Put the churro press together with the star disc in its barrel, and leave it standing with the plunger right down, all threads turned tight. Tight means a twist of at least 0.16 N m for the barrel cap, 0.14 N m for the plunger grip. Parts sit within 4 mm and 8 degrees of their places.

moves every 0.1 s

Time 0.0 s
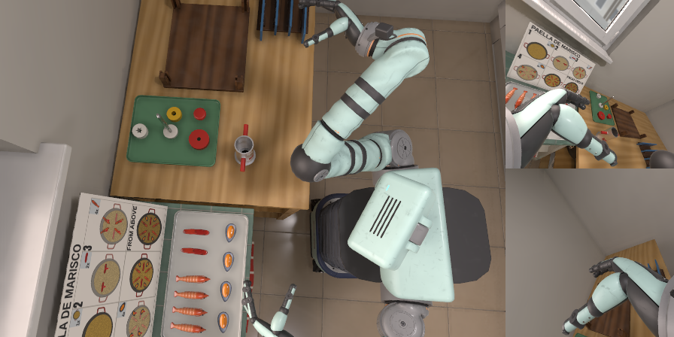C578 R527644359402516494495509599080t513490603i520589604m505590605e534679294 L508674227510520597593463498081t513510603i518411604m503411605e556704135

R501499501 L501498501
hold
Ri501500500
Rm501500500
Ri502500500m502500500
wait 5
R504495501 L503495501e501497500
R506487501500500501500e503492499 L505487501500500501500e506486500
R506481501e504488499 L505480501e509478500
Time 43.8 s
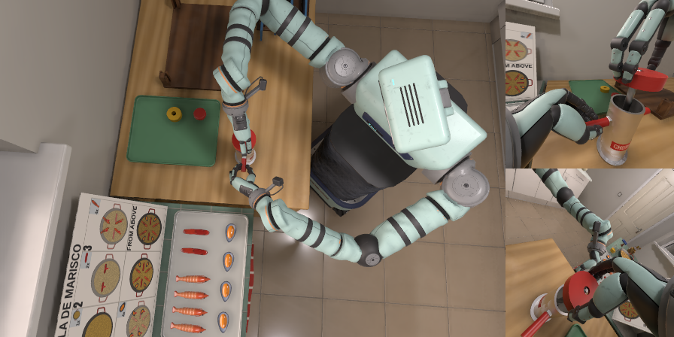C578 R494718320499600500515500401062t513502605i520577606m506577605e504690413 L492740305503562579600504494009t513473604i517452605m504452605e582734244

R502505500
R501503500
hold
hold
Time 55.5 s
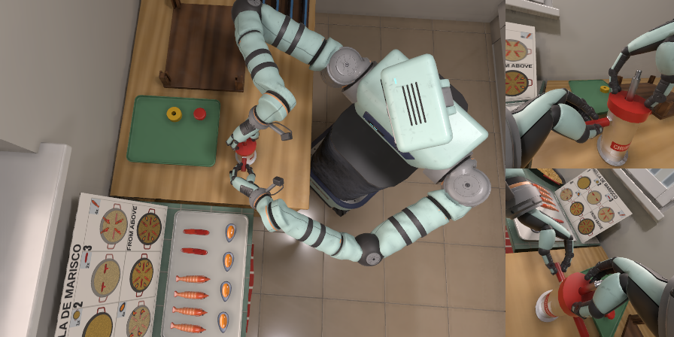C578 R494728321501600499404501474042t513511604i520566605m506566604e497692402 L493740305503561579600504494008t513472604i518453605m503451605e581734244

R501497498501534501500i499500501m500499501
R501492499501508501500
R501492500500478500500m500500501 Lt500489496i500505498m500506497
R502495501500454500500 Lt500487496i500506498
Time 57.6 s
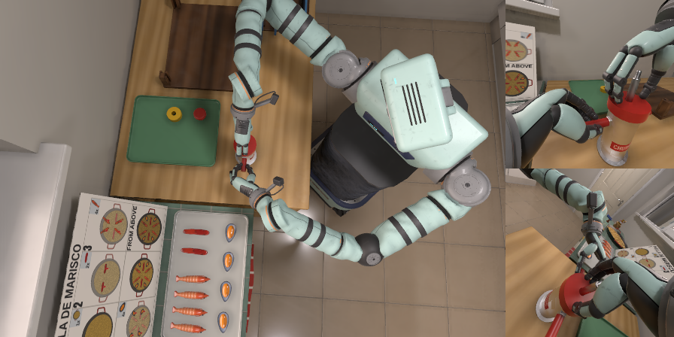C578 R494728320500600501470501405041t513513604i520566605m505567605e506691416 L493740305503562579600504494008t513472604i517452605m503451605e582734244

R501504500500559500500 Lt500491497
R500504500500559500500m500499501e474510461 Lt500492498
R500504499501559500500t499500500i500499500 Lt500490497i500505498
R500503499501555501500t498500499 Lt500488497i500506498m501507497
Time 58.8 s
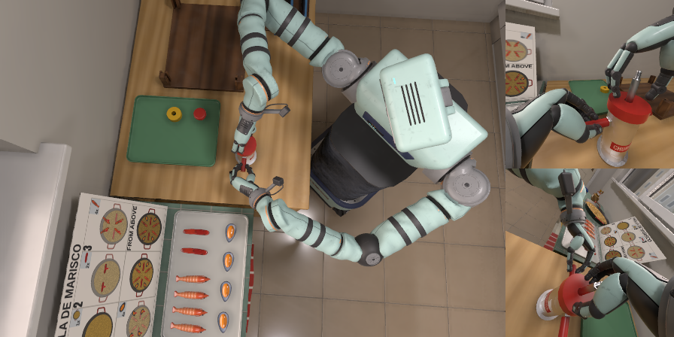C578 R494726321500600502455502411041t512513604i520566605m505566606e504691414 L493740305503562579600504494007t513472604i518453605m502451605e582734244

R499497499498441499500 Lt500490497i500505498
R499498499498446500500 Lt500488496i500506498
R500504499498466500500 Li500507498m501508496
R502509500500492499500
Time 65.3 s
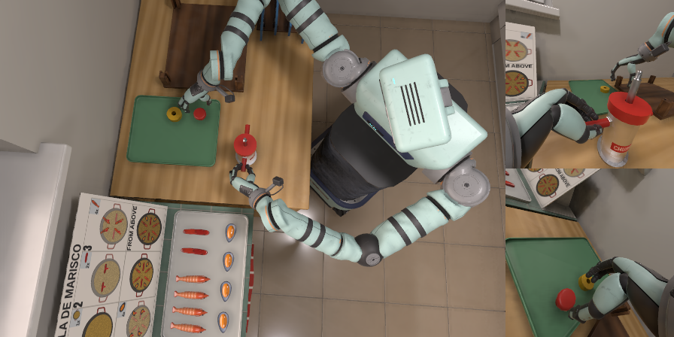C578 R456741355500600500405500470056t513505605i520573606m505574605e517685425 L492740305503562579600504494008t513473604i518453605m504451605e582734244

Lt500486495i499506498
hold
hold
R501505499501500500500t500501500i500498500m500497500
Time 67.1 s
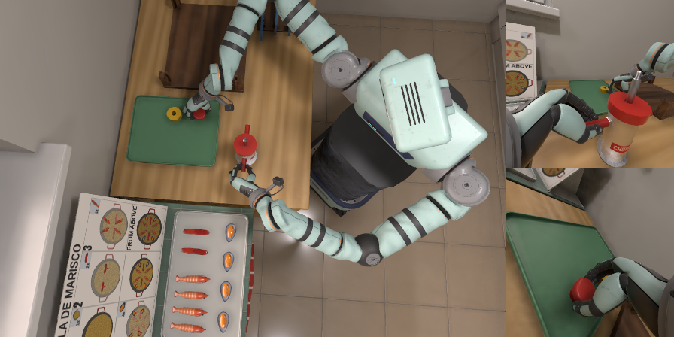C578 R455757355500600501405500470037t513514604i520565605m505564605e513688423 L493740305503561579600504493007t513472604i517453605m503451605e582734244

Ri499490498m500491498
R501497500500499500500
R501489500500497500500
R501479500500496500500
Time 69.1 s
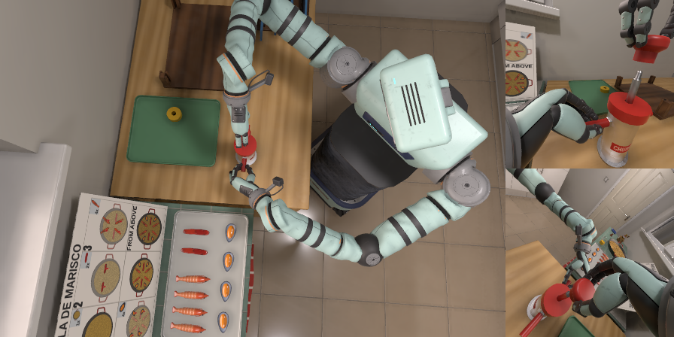C578 R493707321500600501498501400037t513514605i520564605m505563605e504688412 L492740305503561579600504494008t513472604i517453605m503451605e582734244

hold
R502499499
hold
hold
R502500500499499501500
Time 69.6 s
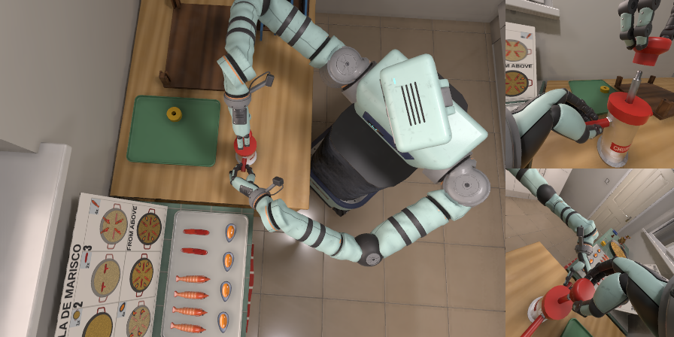C578 R494708320500600500499500400037t513514605i520564605m505563605e504688411 L493740305503561579600504494008t513472604i517453605m503451605e582734244

R502502499
R501503499500500501500
R501504500
R502505500500500501500
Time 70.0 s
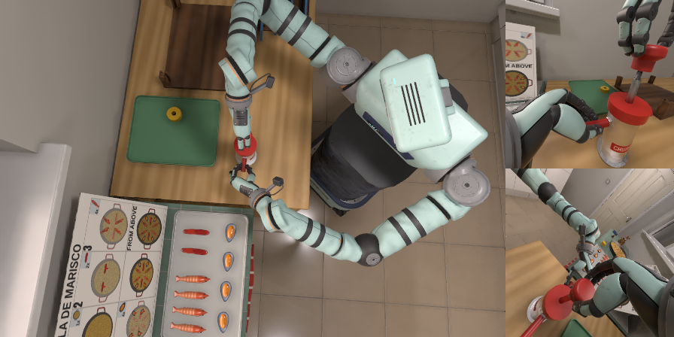C578 R494710320499600500499500400037t513514605i520564605m505563605e504688412 L493740305503561579600504494008t513472604i517453605m503451605e582734244

R502506500
R501504500
R501501500
R501500500
hold
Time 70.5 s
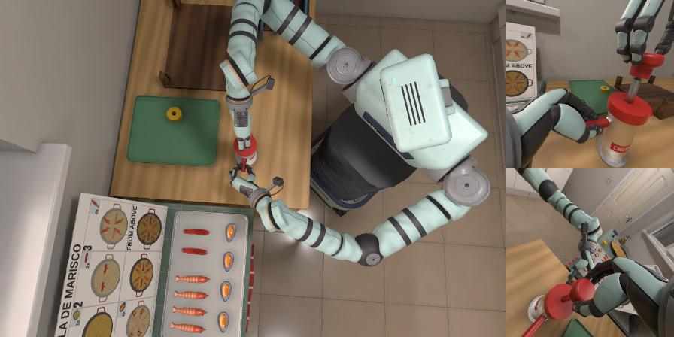C578 R494712320499600500499500400037t513514605i520564605m505564605e504688413 L493740305503561579600504494008t513472604i517453605m503451605e582734244

hold
R501501499500521501500
R501502499500542501500
R502501500500549500500t503517497
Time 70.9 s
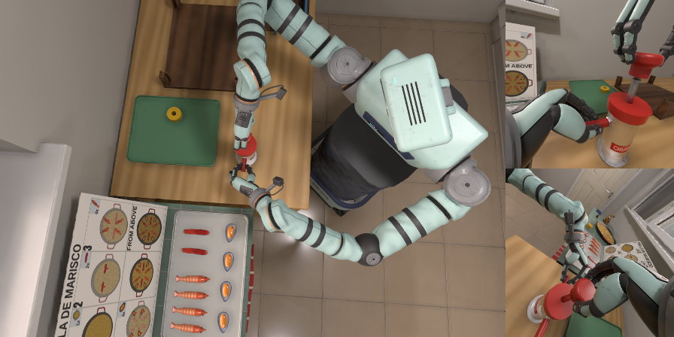C578 R494712320498600501469500405037t512514605i520564605m505564605e505688413 L493740305503561579600504494008t513472604i517453605m503451605e582734244

R501501500500550500500e490496482
R500502499500550500500
R501502499500550500500
R501501500501550501500
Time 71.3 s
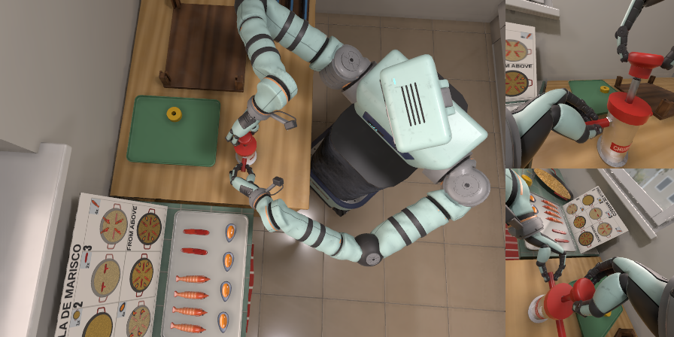C578 R494712320501600501408501461037t513514605i520564605m505563605e500685403 L493740305503561579600504494008t513472604i517453605m503451605e581734244

R501501500501546501500t502513498i499494500m500494499
R501501499500529502500t500504500i500498500m500498500
R501500500t500499500i500501500m500501500
R501499500t500499500m500501500
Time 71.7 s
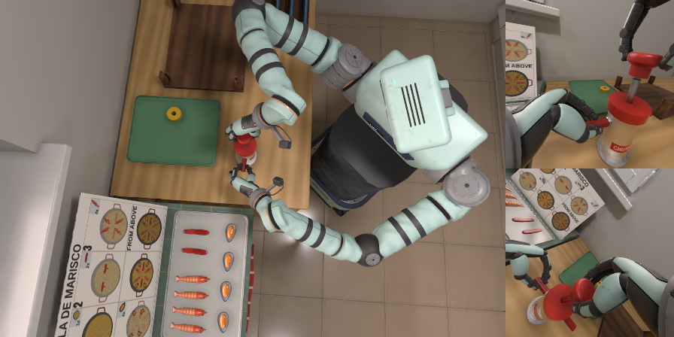C578 R494712320499600501400499495039t513512605i520564605m505564605e498679393 L493740305503561579600504494008t513472604i517453605m503451605e581734244

R501496500t500499500i500502500m500502500
R501487500500500500500t500498500i500503500m500503500
R501480501499496499500t500501500i500497500m501500500
R502486501499475499500i500495500m500499500e502510518
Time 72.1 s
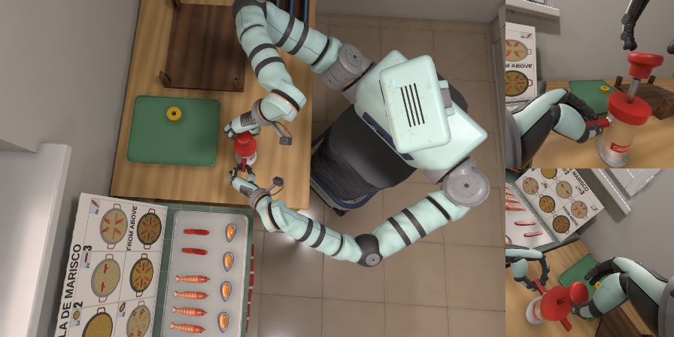C578 R494708320500600501400500492043t513511605i520566605m505567605e499678393 L493740305503561579600504494008t513472604i517453605m503451605e581734244

R502495500499453499500t500501500i500490500m500499500e504521534
R501498501499444500500t500507499i499499500m500497499
R501497501499441501500t500502500i500499500m500498500
R501498500499440500500t500505500i500497500m500495500
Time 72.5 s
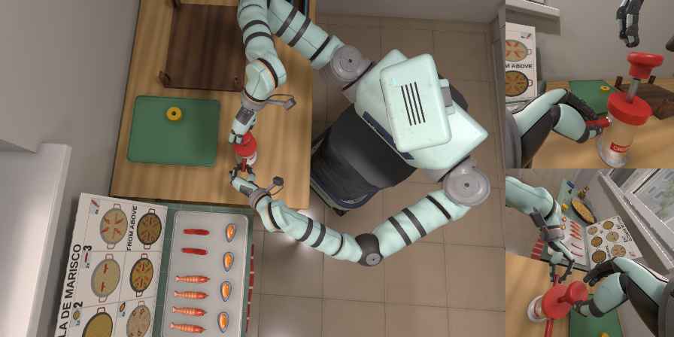C578 R494707321500600502445502417034t513515604i520561605m506564605e503686409 L493740305503562579600504494008t513472604i517453605m503451605e582734244

R500498499499441500500t500504500
R500498499499442500500t500505500m500495500
R500498499499446499500t500505500m500495500
R500499499499466499500t500502500m500498500
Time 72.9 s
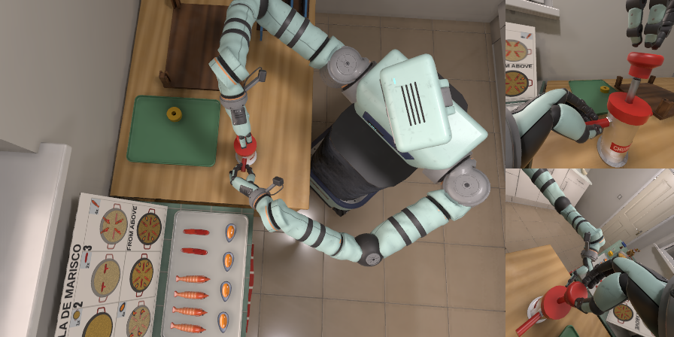C578 R494707320500600500522500403024t513520605i520556605m506558605e502688409 L492740305503561579600504494008t513472604i517453605m503451605e582734244

R501501500499488500500t500506499i499496499m500498499
R502505501500498500500t500502500i499500500m500499500
R502508501500504500500t500504499i500498500m500498500
R501506500501525500500t501509498i500496499m500495499
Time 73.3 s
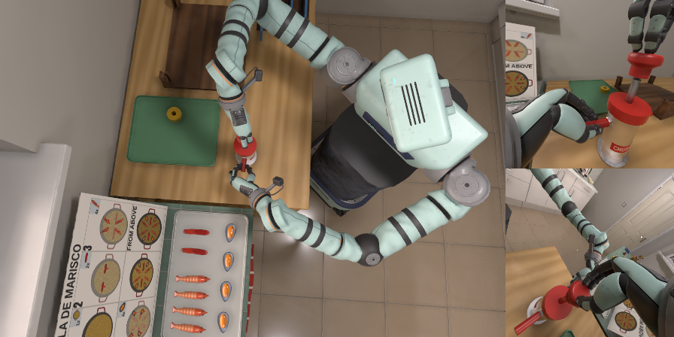C578 R494709320500600499525499403019t513523604i519554605m505556605e502689409 L493740305503561579600504494008t513472604i517453605m503451605e582734244

R501504500501547500500t500499501i501502501m500500501
R501504500501557500500t500498501i500504501
R500505500500559500500i500505501
R500505499500559500500i500505501
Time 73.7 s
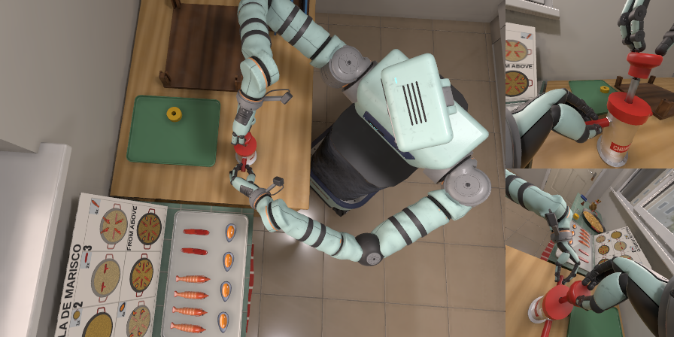C578 R494709320501600500440500420019t513523605i520553604m505555604e504687411 L493740305503561579600504494008t513472604i517453605m503450605e582734244

R500505500501560500500t500499500i500506502e485490466
R500505499501560500500m500502502e485484457
R500503499501555501500i500506502m500503502
R500498500501534501500i501507502
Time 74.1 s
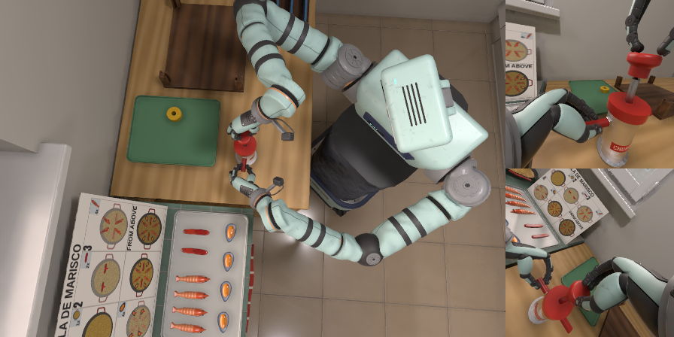C578 R494708320501600499401500490020t513522605i519555605m505555605e499680395 L493740305503561579600504494008t513472604i517452605m503451605e581734244

R500493500501508501500m500504502
R501494501501478500500
R502496501500454500500i500498500m500500499
R501497501500443500500i500496499m500498499e510519540
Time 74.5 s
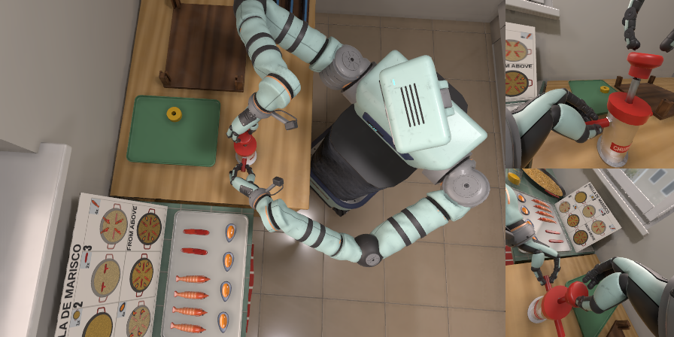C578 R494707320501600501414501450023t513522605i520559606m505558606e499683400 L493740305503561579600504494008t513472604i517453605m503451605e581734244

R500497501500440500500
R501497500499440500500
R500498499498441500500
R500498499498442500500
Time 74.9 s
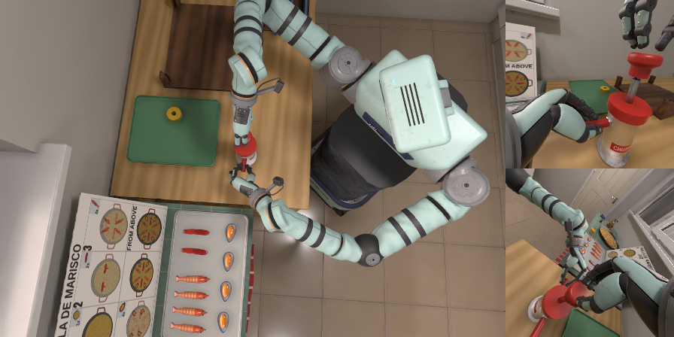C578 R494707320500600501486501401021t513522605i520556605m505556605e504687411 L493740305503562579600504494008t513472604i517453605m503451605e581734244

R500499499499446499500
R501504499499466499500
R501509500499488500500
R502506501500498500500
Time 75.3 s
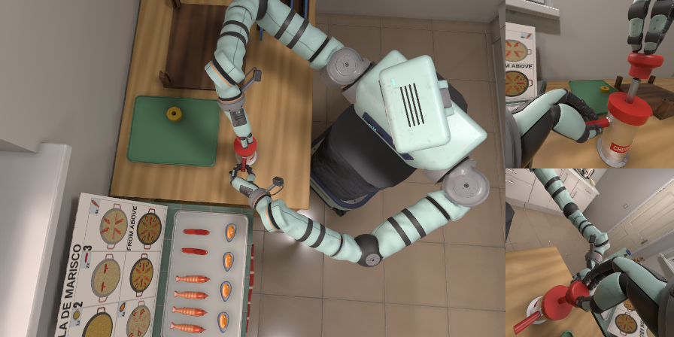C578 R494709320500600499527499404021t513522605i520556605m505556604e502689409 L493740305503561579600504494008t513472604i517453605m503451605e581734244

hold
R500504500
Ri499500500m500501501
R501504501501504500500t500501500
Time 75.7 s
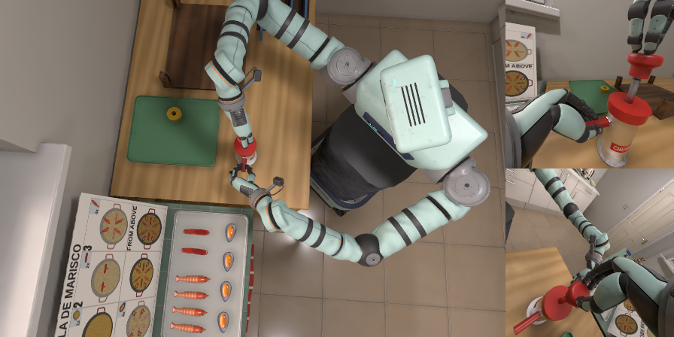C578 R494709320500600499527499404021t512522605i520556605m505555604e502689409 L493740305503561579600504494008t513472604i517453605m503451605e581734244

R501504500502525500500
R500504500502548500500m501502502
R501504501501557500500t501501500
R501504501500559500500i500499500
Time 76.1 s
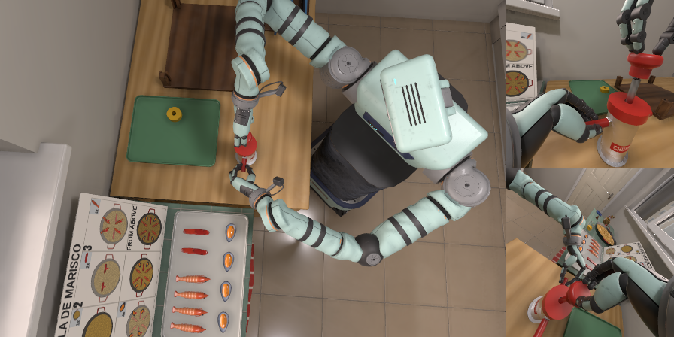C578 R494709320500600501459501409021t512523605i520557606m506556604e504688412 L493740305503561579600504494008t513472604i517453605m503451605e581734244

R501504500500560500500m500501503
R501504500500560500500
R501505499500560500500t501500499e485484457
R501503499501555500500t501500499m500502503e492475456
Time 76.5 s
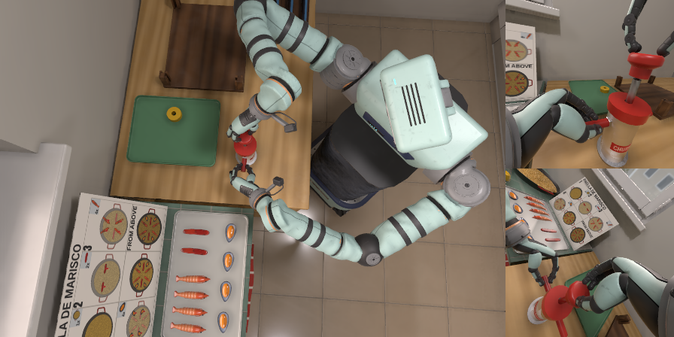C578 R494709320501600499403500475020t513522604i520556605m505555604e499683400 L493740305503561579600504494008t513472604i517453605m503451605e581734244

R501498499501534501500
R501493500501508501500m500503503
R501494501500478499500t500500501m500503502 Lt498487495i500507497m501507497
R501496501500454499500m500500499
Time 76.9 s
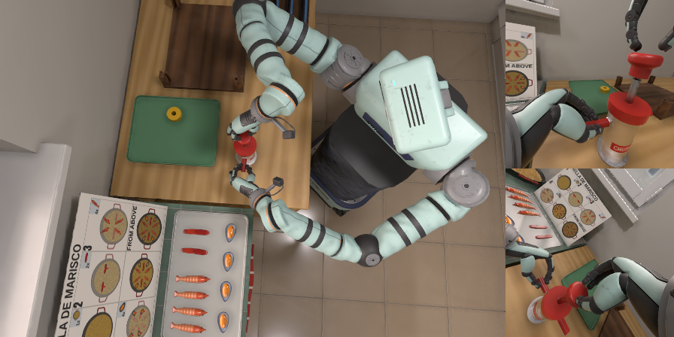C578 R494707320501600501402501479021t513523604i520556605m505558607e499680396 L493740304503561579600504493008t513472604i517453605m503451605e581734244

R501498501499443500500m500499498
R501497500499441500500
R501497500499441500500
R501497499499441500500
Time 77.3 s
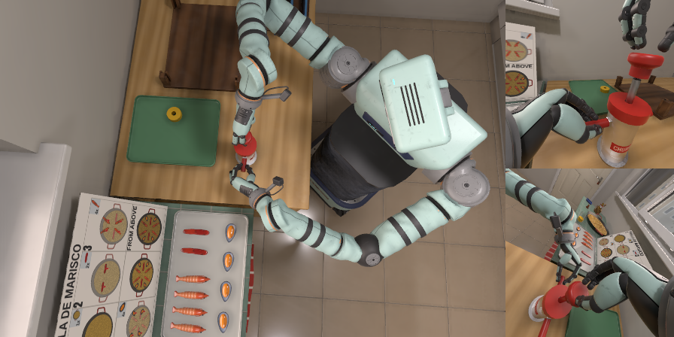C578 R494707320500600502465502406021t513523605i520556605m505556605e503687410 L493740305503562579600504494007t512472604i517453605m504451605e581734244

R500498499498442500500e498503498
R500499499498446499500
R500504499499466499500
R500509500500492500500
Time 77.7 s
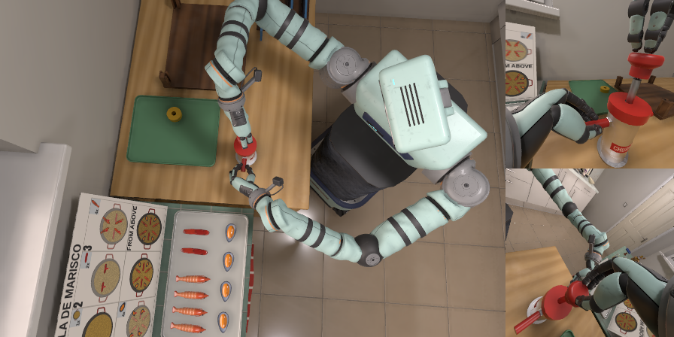C578 R494709320500600500526500403020t513523605i520555605m505556605e502689408 L492740305503561579600504494008t512472604i518453605m504451605e581734244

R502506500500523500500
R501505501501547500500i500501500
R500505501501557500500
R500505500501559500500 Lt500488496i500506498m500508496
